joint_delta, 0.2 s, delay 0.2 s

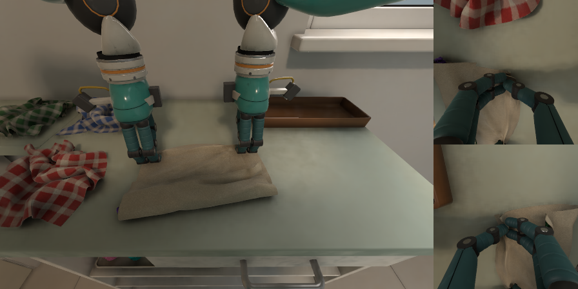R joints 80 33 -82 84 84 -78 -119, 451 -59 814, -7 0 -100, -99 -9 7, 0, tips 0 -5 141, 12 7 144, -12 7 144. L joints 97 44 -112 96 -78 54 72, 424 131 814, -10 -1 -100, 98 14 -10, 0, tips 0 4 141, 12 -7 144, -12 -7 144. Torso joints 486. Base. Head 0 42. Camera 192 0 1049, 74 0 -67, 0 -100 0

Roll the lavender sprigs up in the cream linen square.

R502490501475512490483500t500506498i500494498m500495498 L493495508475523515472500t500499501i500502500m500501500 B500500500
